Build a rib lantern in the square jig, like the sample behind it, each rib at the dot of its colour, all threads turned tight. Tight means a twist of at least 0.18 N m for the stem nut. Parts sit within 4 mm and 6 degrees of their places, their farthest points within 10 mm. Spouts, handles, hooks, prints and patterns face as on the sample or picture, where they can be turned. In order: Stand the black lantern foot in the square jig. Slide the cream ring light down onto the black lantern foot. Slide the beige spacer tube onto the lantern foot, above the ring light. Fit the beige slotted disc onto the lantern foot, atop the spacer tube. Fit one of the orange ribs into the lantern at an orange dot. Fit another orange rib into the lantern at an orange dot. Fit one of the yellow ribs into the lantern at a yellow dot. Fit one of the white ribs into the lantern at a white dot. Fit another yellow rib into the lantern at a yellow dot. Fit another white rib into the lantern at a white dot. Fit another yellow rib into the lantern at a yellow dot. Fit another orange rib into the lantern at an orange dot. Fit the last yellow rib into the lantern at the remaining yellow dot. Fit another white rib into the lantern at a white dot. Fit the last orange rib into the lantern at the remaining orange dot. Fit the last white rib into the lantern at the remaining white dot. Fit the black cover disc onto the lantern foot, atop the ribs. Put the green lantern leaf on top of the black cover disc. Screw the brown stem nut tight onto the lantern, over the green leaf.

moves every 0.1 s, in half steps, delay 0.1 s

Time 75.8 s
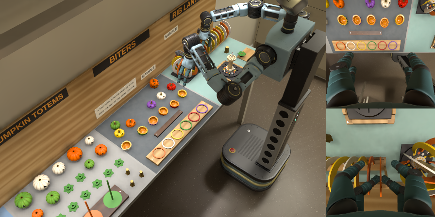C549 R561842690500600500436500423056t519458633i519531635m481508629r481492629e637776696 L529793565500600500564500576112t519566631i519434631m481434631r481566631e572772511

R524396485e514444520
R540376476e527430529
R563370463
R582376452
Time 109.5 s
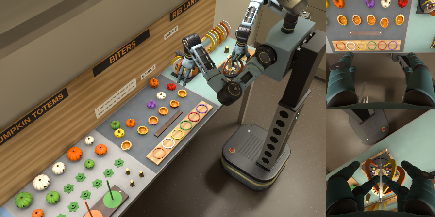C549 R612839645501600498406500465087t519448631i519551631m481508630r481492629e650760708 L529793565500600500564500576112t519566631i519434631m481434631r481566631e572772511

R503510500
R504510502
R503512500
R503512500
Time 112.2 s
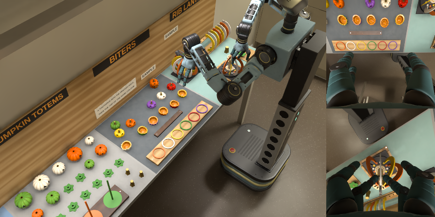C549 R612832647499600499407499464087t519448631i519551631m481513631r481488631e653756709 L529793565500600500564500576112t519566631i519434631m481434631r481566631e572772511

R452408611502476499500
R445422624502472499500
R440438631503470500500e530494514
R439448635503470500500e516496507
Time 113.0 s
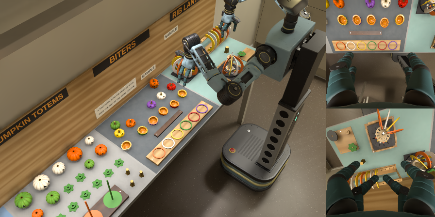C549 R593807686500600498422499438087t519448631i519551631m481513631r481488631e665753715 L529793565500600500564500576112t519566631i519434631m481434631r481566631e572771511

R445508624504472502500
R457542601504478502500
R471588571504484502500
R483624545
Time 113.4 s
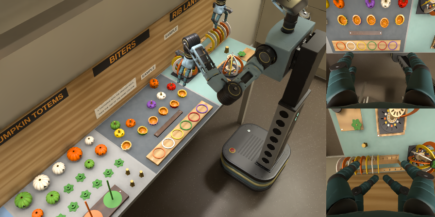C549 R583807707501600499433500426087t519448631i519551631m481513631r481488631e660755713 L529793565500600500564500576112t519566631i519434631m481434631r481566631e572772511

R494642524e486558502
R499642511501498502500
R501618504
R503594500
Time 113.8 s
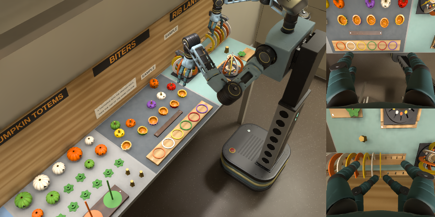C549 R581828713500600500436500423087t519448631i519551631m481513631r481488631e657765713 L529793565500600500564500576112t519566631i519434631m481434631r481566631e572772511

R503568500
R503552500
R504532502
hold
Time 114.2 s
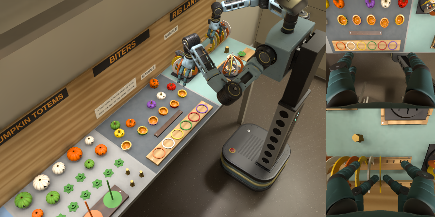C549 R581842713500600500436500423087t519448631i519551631m481513631r481488631e656771713 L529793565500600500564500576112t519566631i519434631m481434631r481566631e572772511

hold
hold
hold
Rm500493498r500506498
hold
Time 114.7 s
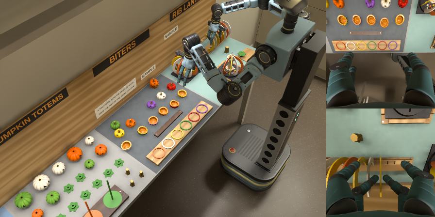C549 R581844713500600500436500423087t519448631i519551631m481513631r481488631e656772713 L529793565500600500564500576112t519566631i519434631m481434631r481566631e572772511

Rm500494498r500506498
Rm500494497r500506497
Rm500494497r500506497
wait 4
R503484500
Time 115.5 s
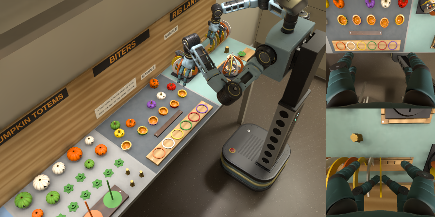C549 R581844713500600500436500423087t519448631i519551631m481508630r481492629e656772713 L529793565500600500564500576112t519566631i519434631m481434631r481566631e572772511

R504466499500498500500
R506438495500490500500
R514420488500478500500e514462507
R525414477500452500500e522456510
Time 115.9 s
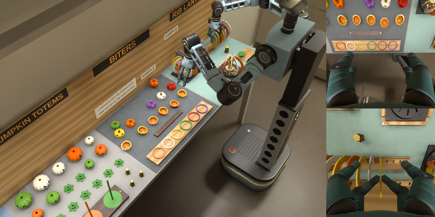C549 R581838713500600500439500421087t519448631i519551631m481508630r481492629e657770713 L529793565500600500564500576112t519566631i519434631m481434631r481566631e572772511

R537416463500428500500e533458514
R548426454499408498500e536464514
R551432449499398498500e534470513
R553440448500392497500e536474512
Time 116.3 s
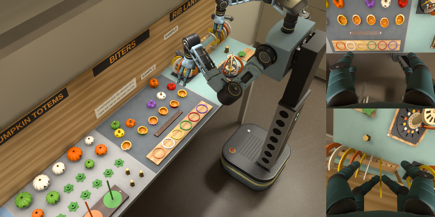C549 R587825707500600500475500403087t519448631i519551631m481508630r481492629e662763716 L529793565500600500564500576112t519566631i519434631m481434631r481566631e572772511

R553444448500390497500e532478510
R554448446500390497500e531482508
R554452446499390498500e531486508
R556464445499390498500e526490507
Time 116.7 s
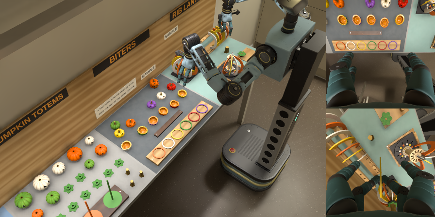C549 R595815698500600501537501407087t519448631i519551631m481508630r481492629e668759718 L529793565500600500564500576112t519566631i519434631m481434631r481566631e572771511

R554476446500390497500e524494506
R550498450500396497500e519506507
R545524454500406497500e518514509
R540564461499418498500e512528508
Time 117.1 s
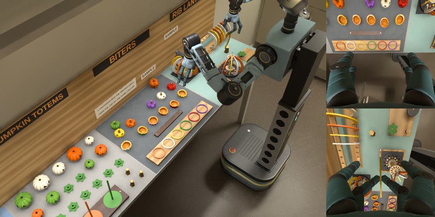C549 R603812689500600502584501446087t519448631i519551631m481508630r481492629e673758719 L529793565500600500564500576112t519566631i519434631m481434631r481566631e572772511

R535598468499432498500
R528616477499452498500
R517612486499472498500
R509590495
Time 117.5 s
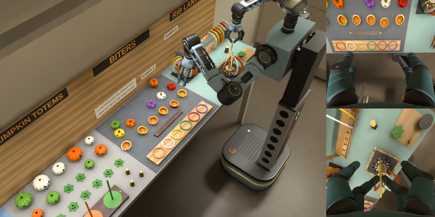C549 R608828684501600502598500480087t519448631i519551631m481508630r481492629e675764721 L529793565500600500564500576112t519566631i519434631m481434631r481566631e572772511

R506564498
R504536499
hold
hold
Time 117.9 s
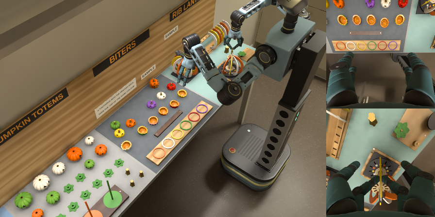C549 R609838684501600501599499483087t519448631i519551631m481508630r481492629e674769721 L529793565500600500564500576112t519566631i519434631m481434631r481566631e572772511

hold
hold
R501498502
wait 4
R503504500
R503508500
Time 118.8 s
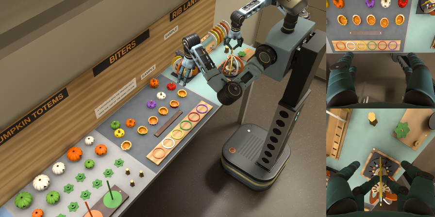C549 R609838684501600501599500483087t519448631i519551631m481508630r481492629e674770721 L529793565500600500564500576112t519566631i519434631m481434631r481566631e572772511

R503512500
R503512500499500498500
R503512500
R503512500
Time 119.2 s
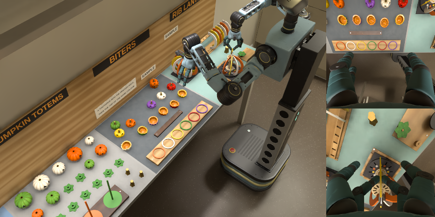C549 R609840684501600501599499483087t519448631i519551631m481508630r481492629e674770721 L529793565500600500564500576112t519566631i519434631m481434631r481566631e572772511

R503512500
R503510500
R503506500
hold
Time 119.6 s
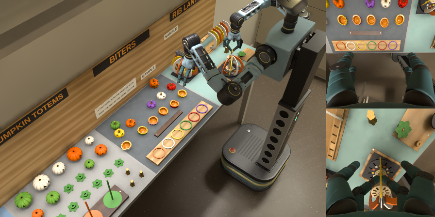C549 R609842684502600501599499483087t519448631i519551631m481508630r481492629e673771721 L529793565500600500564500576112t519566631i519434631m481434631r481566631e572772511

hold
R503500500
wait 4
R503502500
hold
hold
Rm500503500r500497500
hold
hold
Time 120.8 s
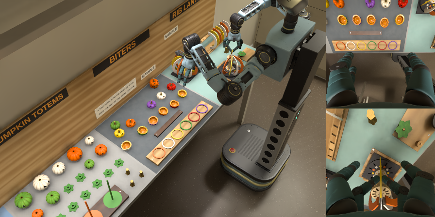C549 R609843684501600501599499483087t519448631i519551631m481509630r481491629e673772721 L529793565500600500564500576112t519566631i519434631m481434631r481566631e572772511

Rm500503500r500497500
Rm500502501r500498501
hold
Rr500500501
Rm500500501
Rr500500501
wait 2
R503478500e499484498 Le498498501
R501454502501504502500
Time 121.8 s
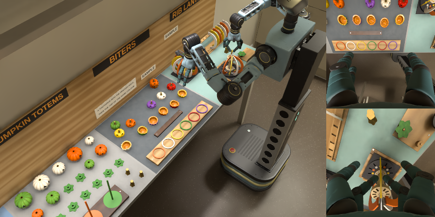C549 R609843684502600501599499483087t519448631i519551631m481513631r481487631e673772721 L529793565500600500564500576112t519566631i519434631m481434631r481566631e572772511

R495424512501518502500
R488410523500538500500
R478412536500562500500
R472424547500582500500
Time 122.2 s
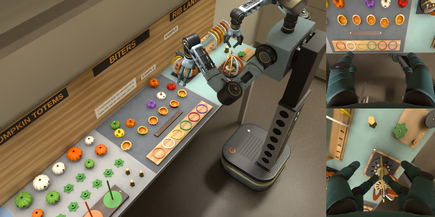C549 R608833685501600501597500475087t519448631i519551631m481512631r481487631e674767721 L529793565500600500564500576112t519566631i519434631m481434631r481566631e572772511

R467440557500596500500e493472495
R465454561498602501500
R463464562500606503500
R462472561501606502500
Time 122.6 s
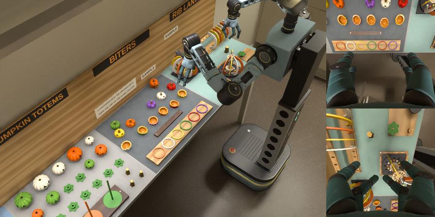C549 R602822694501600500572499431087t519448631i519551631m481512631r481487631e673762720 L529793565500600500564500576112t519566631i519434631m481434631r481566631e572772511

R461478562501606502500e477488491
R462482563501606502500
R462484563501606502500
R463486562501606502500
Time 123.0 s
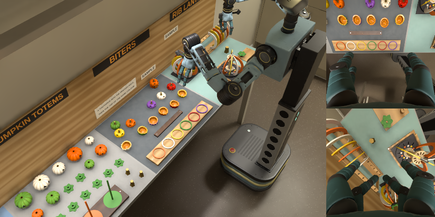C549 R595818704501600499519499402087t519448631i519551631m481512631r481487631e670761719 L529793565500600500564500576112t519566631i519434631m481434631r481566631e572772511

R465494558501600502500
R469506553501592502500e468500487
R475534545501576502500
R481562534503558503500
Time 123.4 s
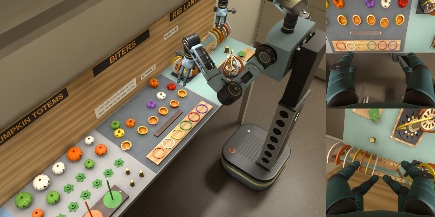C549 R589816714501600499460499408087t519448631i519551631m481512631r481487631e665761717 L529793565500600500564500576112t519566631i519434631m481434631r481566631e572772511

R490594522501536502500
R495612512501520502500
R500606506
R503588500e491534495
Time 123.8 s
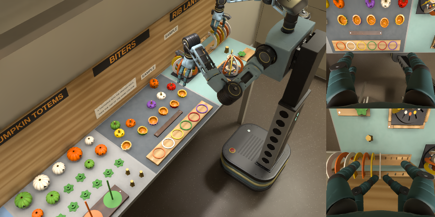C549 R585829719500600499437500422087t519448631i519551631m481512631r481487631e662766716 L529793565500600500564500576112t519566631i519434631m481434631r481566631e572771511

R504564499
R504548499
R504530499
hold
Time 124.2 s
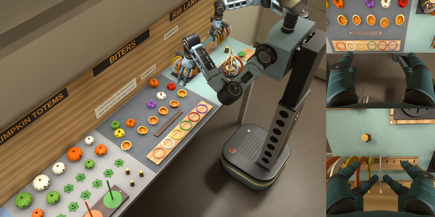C549 R585843719500600500436500423087t519448631i519551631m481512631r481487631e661771716 L529793565500600500564500576112t519566631i519434631m481434631r481566631e572771511

R503504500
hold
hold
hold
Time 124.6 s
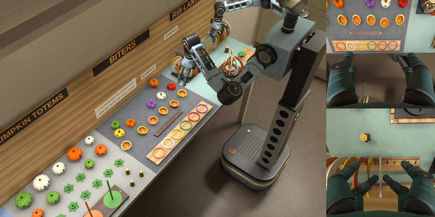C549 R585845719500600500436500423087t519448631i519551631m481512631r481487631e660772716 L529793565500600500564500576112t519566631i519434631m481434631r481566631e572771511

Rm500493498r500506498
hold
Rm500494498r500506498
Rm500494497r500506497
Rm500494497
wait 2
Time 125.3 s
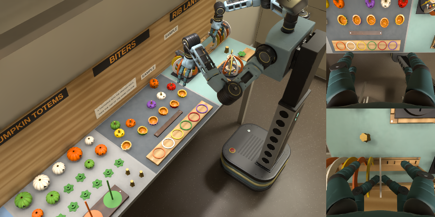C549 R585845719500600500436500423087t519448631i519551631m481508630r481491629e660772716 L529793565500600500564500576112t519566631i519434631m481434631r481566631e572771511

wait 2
R503484500
R503464500
R504434499
R506410495500498500500
R511380488500494500500
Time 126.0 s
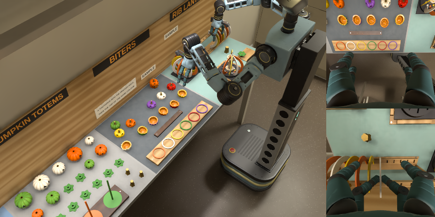C549 R585840719500600500436500423087t519448631i519551631m481508630r481491629e661770716 L529793565500600500564500576112t519566631i519434631m481434631r481566631e572771511

R517358480500488500500e520434502
R530350467500478500500
R543354451499468498500
R558374433499458498500
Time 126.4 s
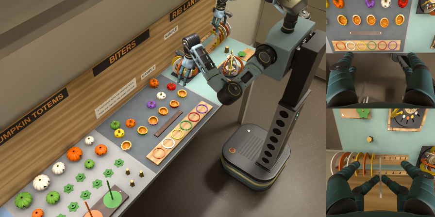C549 R587818716499600500441500419087t519448631i519551631m481508630r481491629e665761717 L529793565500600500564500576112t519566631i519434631m481434631r481566631e572772511

R570398418500448497500
R580428406500440497500e550468507
R586454397500434497500
R592476391497432497500
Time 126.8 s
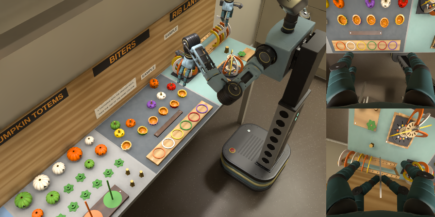C549 R597800704499600501465501406087t519448631i519551631m481508630r481491629e673753718 L529793565500600500564500576112t519566631i519434631m481434631r481566631e572772511

R592494389497430497500
R592512391497432497500e531500505
R587534395499434496500
R574568411499444496500
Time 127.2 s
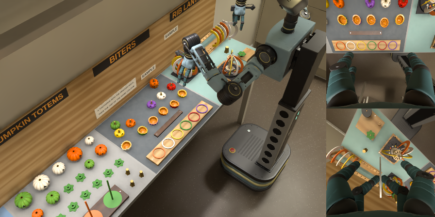C549 R612797686500600501503501400087t519448631i519551631m481508630r481491629e680752720 L529793565500600500564500576112t519566631i519434631m481434631r481566631e572772511

R559604430497454497500
R539636454497470497500
R526650472497482500500e489562509
R517644486497492500500e491558508
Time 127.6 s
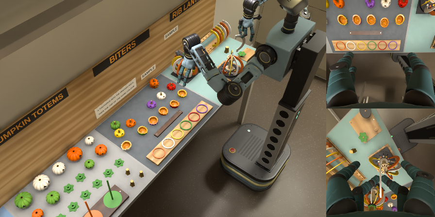C549 R622812673501600502531501405087t519448631i519551631m481508630r481491629e681757721 L529793565500600500564500576112t519566631i519434631m481434631r481566631e572771511

R509624492e491550505
R506592495498498501500
R503564497
R503534500
